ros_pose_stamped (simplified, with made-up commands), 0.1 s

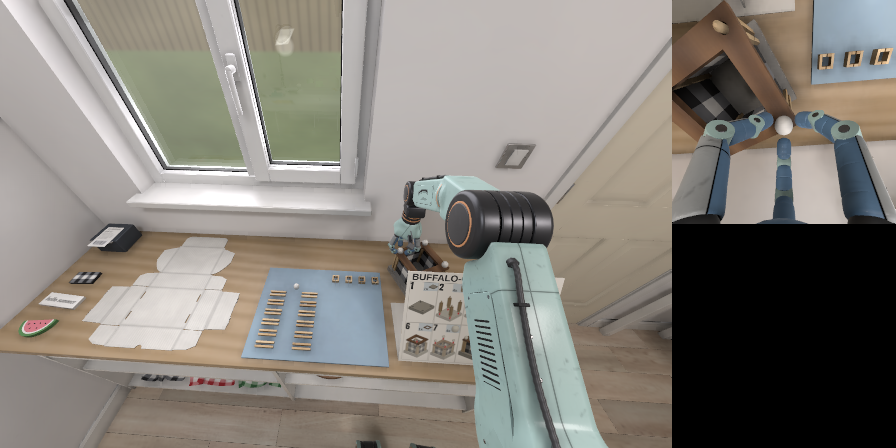R 614 6 148, 1 1 -100, 56 83 1, 30, tips 0 -23 147, 20 11 147, -20 12 147. Base. Camera 54 215 790, 73 5 -69, 6 -100 0
pose: {position: {x: 0.6141, y: 0.0060, z: 0.1483}, orientation: {x: 0.295, y: 0.955, z: 0.004, w: 0.002}}
gripper: {position: 0.0304}
thumb: {thumb_x: 0.0000, thumb_y: -0.0230, thumb_z: 0.1468}
index: {index_x: 0.0203, index_y: 0.0113, index_z: 0.1467}
middle: {middle_x: -0.0203, middle_y: 0.0118, middle_z: 0.1466}
base: {forward: 0.0000, left: 0.0000, turn_left: 0.000}

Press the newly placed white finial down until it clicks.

pose: {position: {x: 0.6140, y: 0.0060, z: 0.1450}, orientation: {x: 0.295, y: 0.955, z: 0.004, w: 0.001}}
gripper: {position: 0.0292}
thumb: {thumb_x: 0.0000, thumb_y: -0.0227, thumb_z: 0.1467}
index: {index_x: 0.0193, index_y: 0.0113, index_z: 0.1467}
middle: {middle_x: -0.0201, middle_y: 0.0118, middle_z: 0.1467}
base: {forward: -0.0002, left: 0.0002, turn_left: 0.000}
